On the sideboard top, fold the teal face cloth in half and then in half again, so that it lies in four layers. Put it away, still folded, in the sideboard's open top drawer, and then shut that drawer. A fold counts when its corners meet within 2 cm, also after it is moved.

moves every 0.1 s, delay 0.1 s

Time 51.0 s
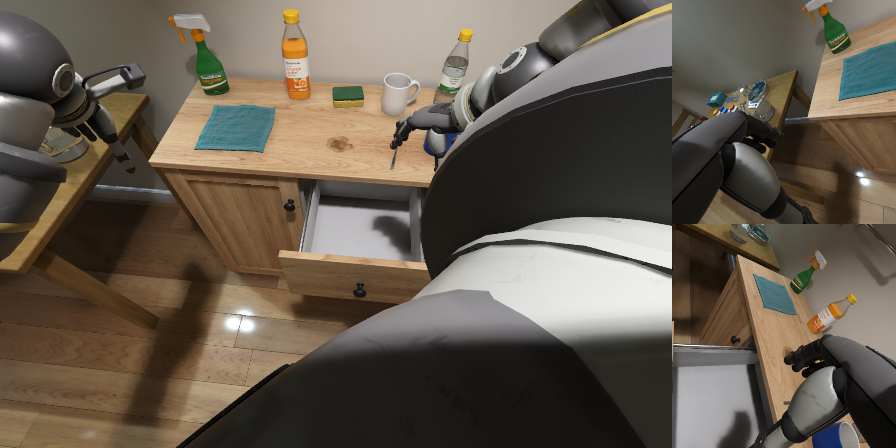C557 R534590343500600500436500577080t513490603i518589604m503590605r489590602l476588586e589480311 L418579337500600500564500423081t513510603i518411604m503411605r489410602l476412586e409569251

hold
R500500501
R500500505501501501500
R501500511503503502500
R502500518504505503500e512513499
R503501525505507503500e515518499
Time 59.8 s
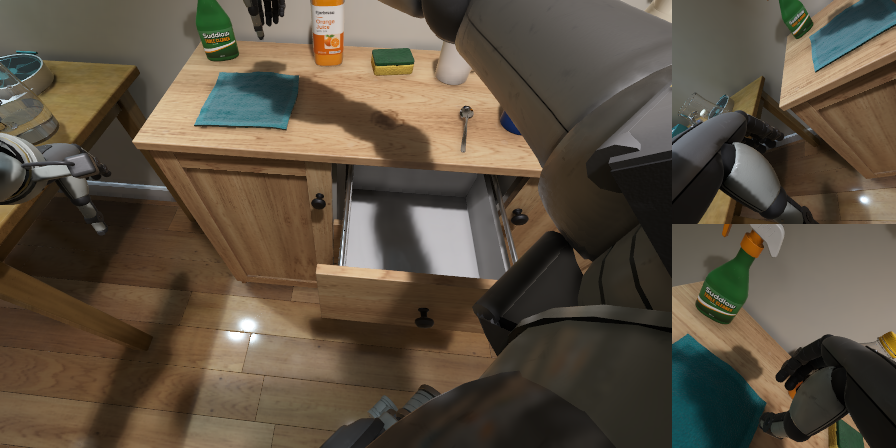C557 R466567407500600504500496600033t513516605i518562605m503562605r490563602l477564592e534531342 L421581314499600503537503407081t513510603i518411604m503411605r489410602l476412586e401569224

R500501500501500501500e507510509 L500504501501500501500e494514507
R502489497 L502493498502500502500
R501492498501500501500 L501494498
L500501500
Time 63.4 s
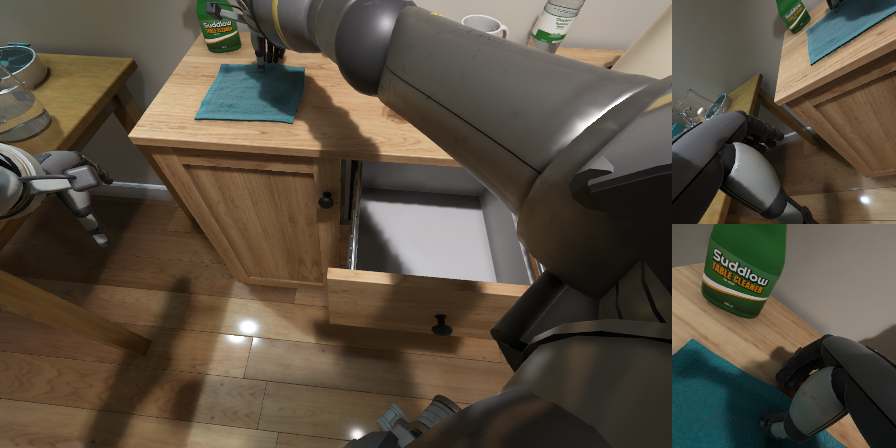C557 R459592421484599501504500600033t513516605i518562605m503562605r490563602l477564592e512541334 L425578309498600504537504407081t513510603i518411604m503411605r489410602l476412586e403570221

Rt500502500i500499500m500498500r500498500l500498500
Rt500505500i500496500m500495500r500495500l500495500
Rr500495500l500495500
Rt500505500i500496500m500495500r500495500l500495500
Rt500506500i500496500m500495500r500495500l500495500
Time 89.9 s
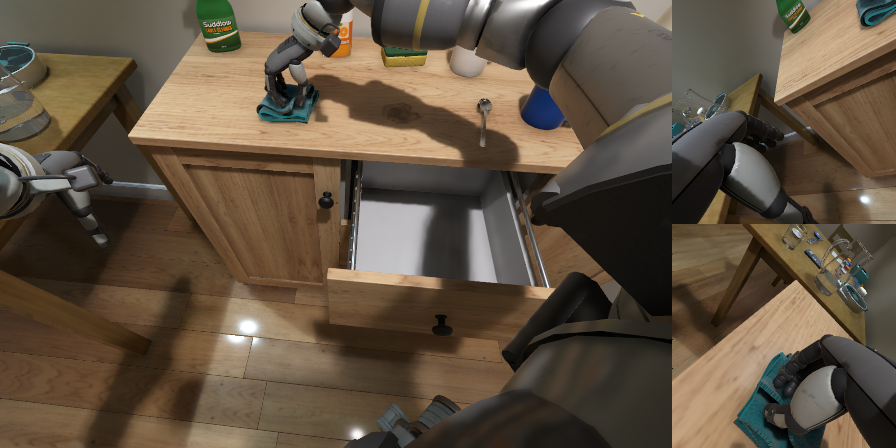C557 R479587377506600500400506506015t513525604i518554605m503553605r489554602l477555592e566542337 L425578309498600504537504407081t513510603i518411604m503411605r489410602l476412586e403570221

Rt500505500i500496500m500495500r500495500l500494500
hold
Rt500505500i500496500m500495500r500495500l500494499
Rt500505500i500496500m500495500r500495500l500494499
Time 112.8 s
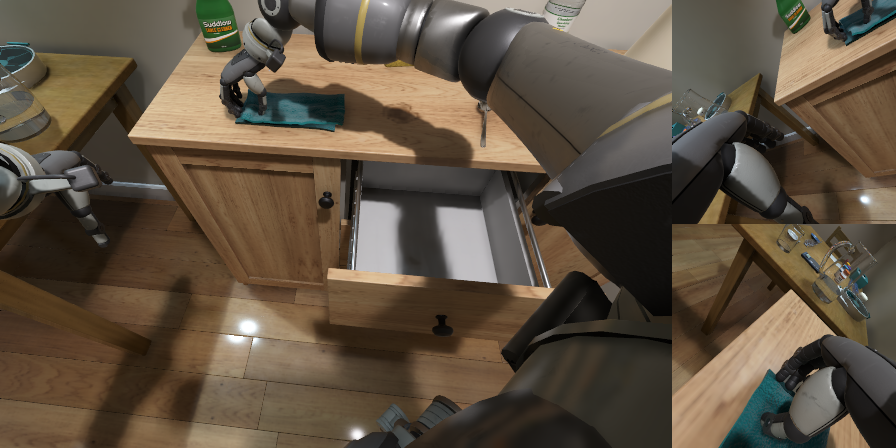C557 R459591375504600500400504506033t513516604i518562605m503562605r489562602l477564592e548546338 L425578308498600504537504407081t513510603i518411604m503411605r489410602l476412586e403570221

Ri500496500m500495500r500495500l500496500
Rt500504500i500496500m500495500r500495500l500496500
Ri500496500m500495500r500495500l500495500
Rt500504500i500496500m500495500r500495500l500495500
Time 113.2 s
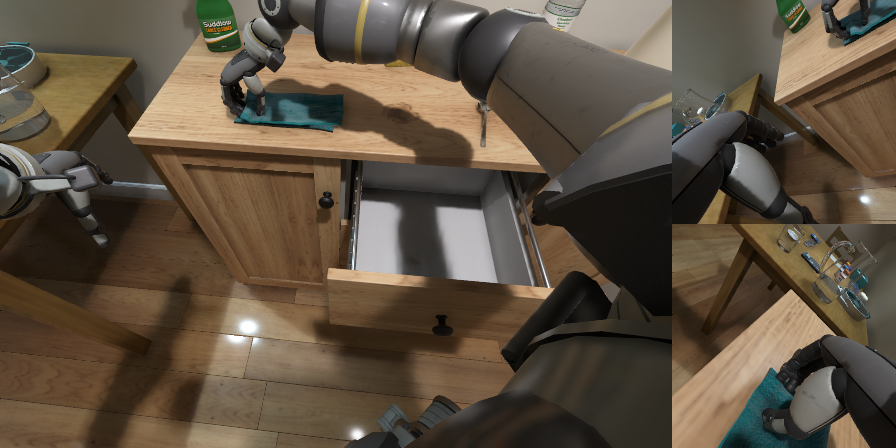C557 R459591375504600500400504506023t513521604i518558605m503556605r489556602l477559592e548546338 L425578308498600504537504407081t513510603i518411604m503411605r489410602l476412586e403570221

Rt500504500i500496500m500495500r500495500l500494500
Rt500504500i500496500m500495500r500495500l500494500
Rt500504500i500496500m500495500r500495500l500494500
Rt500504500i500496500m500495500r500495500l500494500
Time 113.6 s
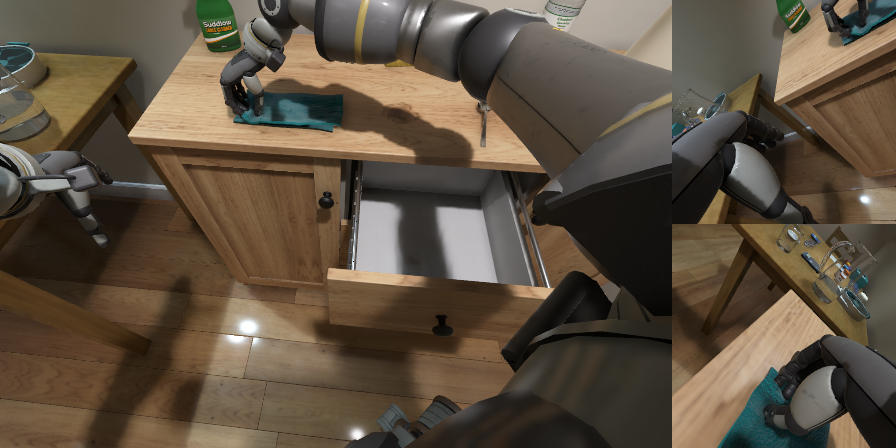C557 R459591375504600500400504506013t513525604i518553605m503550605r489550602l477552592e548546338 L425578308498600504537504407081t513510603i518411604m503411605r489410602l476412586e403570221

Rt500505500i500496500m500495500r500495500l500494500
Rt500505500i500496500m500495500r500495500l500494500
Rt500505500i500495500m500495500r500494500l501494500
Rt500506500i500495500m500494500r500494500l501495499
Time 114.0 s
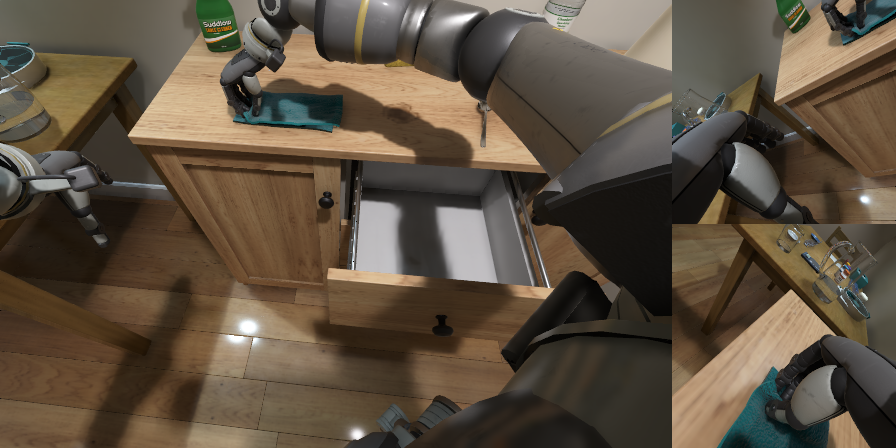C557 R459591375504600500400504506005t513529605i518548605m503545606r489544602l476545592e548546338 L425578308498600504537504407081t513510603i518411604m503411605r489410602l476412586e403570221

Rt500507499i500494500m500494499
Rt500509499i500494499
Rt500504499i500492498
Rt501510497i499495498m501495498
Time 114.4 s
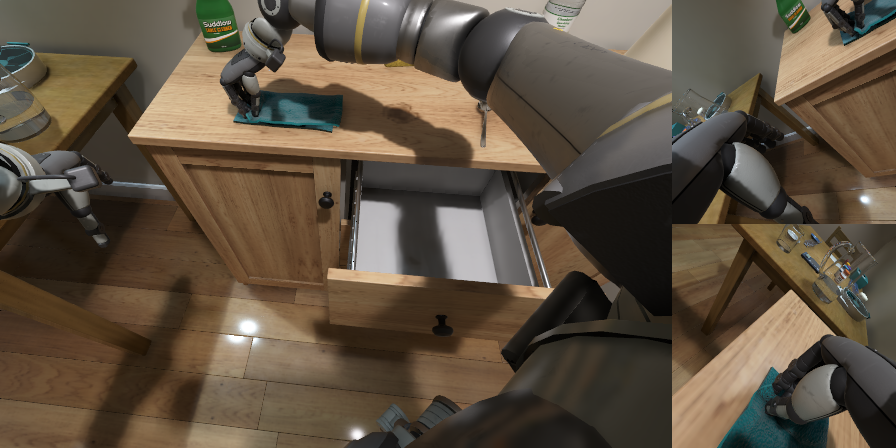C557 R459591375504600500400504506001t512529606i518545606m503542607r489538602l477540591e548546338 L425578308498600504537504407081t513510603i518411604m503411605r489410602l476412586e403570221

Rt501516495i499492497m501493497
Rt502522492i498490496m501492496
Rt502523492
hold
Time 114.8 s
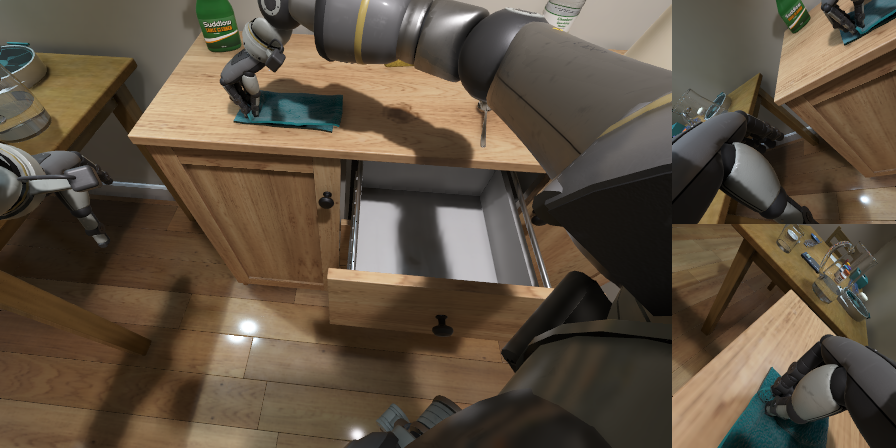C557 R459591375504600500400504506000t512529606i518543606m502541607r489538602l477540591e548546338 L425578308498600504537504407081t513510603i518411604m503411605r489410602l476412586e403570221

R500496500
R500491500e500492502
R499487501
R499488501
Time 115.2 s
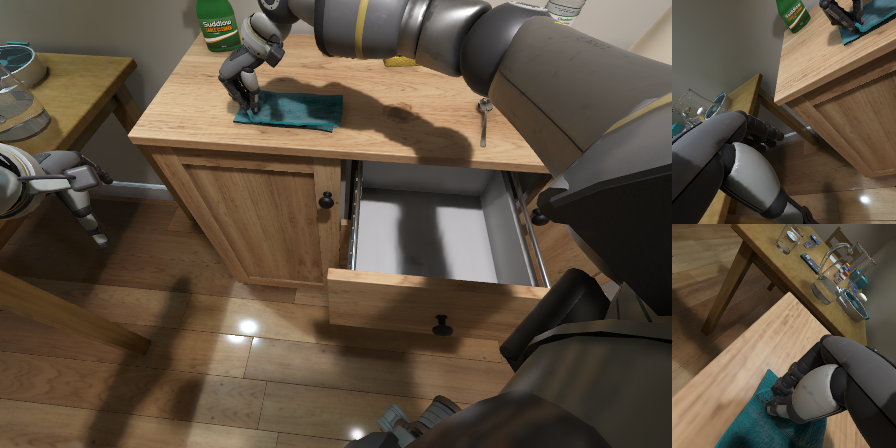C557 R459588375504600500400504506000t512529606i517543606m502540607r489538602l477540591e548545339 L425578308498600504537504407081t513510603i518411604m503411605r489410602l476412586e403570221

R499494500
R500498500
hold
hold
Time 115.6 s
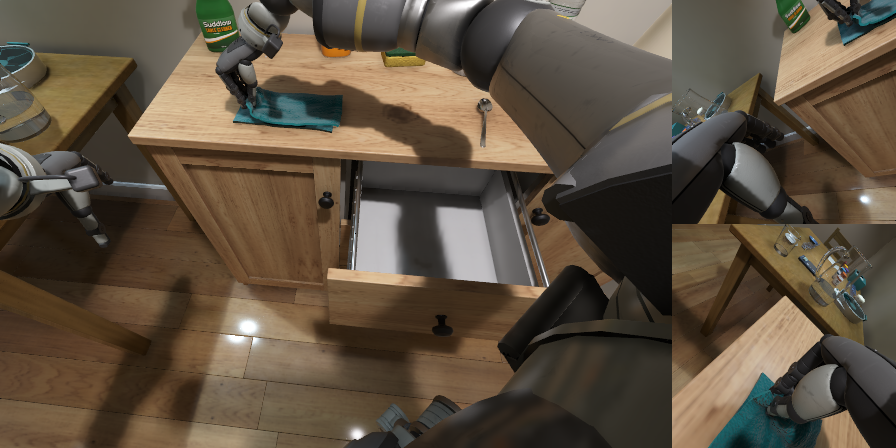C557 R459586376504600500400504506000t512529606i517543606m502540607r489538602l477540591e548543339 L425578308498600504537504407081t513510603i518411604m503411605r489410602l476412586e403570221

hold
R497499500
R494498500
hold
hold
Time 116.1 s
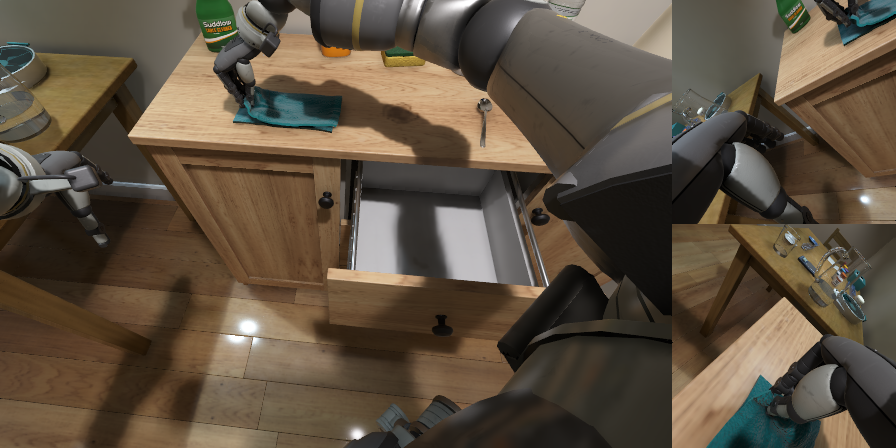C557 R457585376503600500400503506000t512529606i517543606m502540607r489538602l477540591e547543339 L425578308498600504537504407081t513510603i518411604m503411605r489410602l476412586e403570221

hold
hold
R499504500
R498508500
R497510500
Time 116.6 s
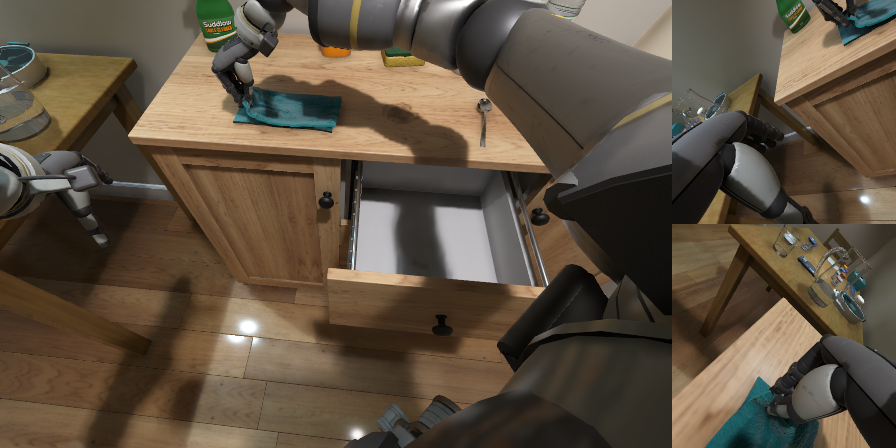C557 R457586376504600500400504506000t512529606i517543606m502540607r489538602l477540591e547543339 L425578308498600504537504407081t513510603i518411604m503411605r489410602l476412586e403570221

R497509500
R497505500t502514495i500497499m501500498r500506501l498505502
R497500500t501499498i501511501m501512499r499513501l498516502
R497498500t501488499i500518500m500520500r500521501l499521501
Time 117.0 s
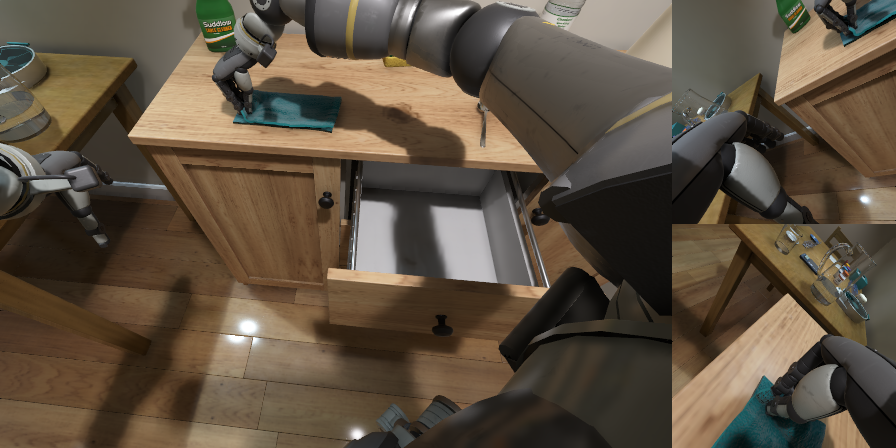C557 R456589376504600500400504506000t512529606i517543606m502541607r489539603l477541592e545545339 L425578308498600504537504407081t513510603i518411604m503411605r489410602l476412586e403570221

R497498500t501485499i500518500m501519499r500517500
R496498500i500513498r501510499l501508499
R496497501t500494499i500505499r501506499l501505499
R497492501t500499500
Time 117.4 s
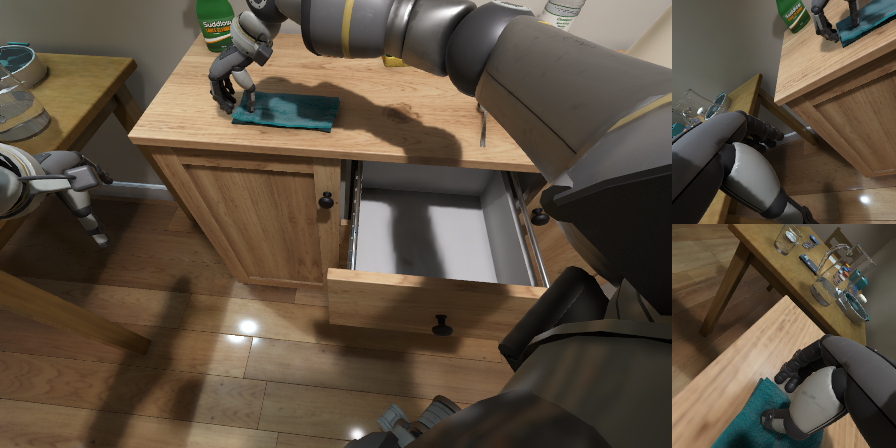C557 R454589376504600500400504506031t513518605i518561606m503561605r489559603l476561593e544545339 L425578308498600504537504407081t513510603i518411604m503411605r489410602l476412586e403570221

R499487502
R502486509500503501500
R504489517500505502500
R504494517500505503500
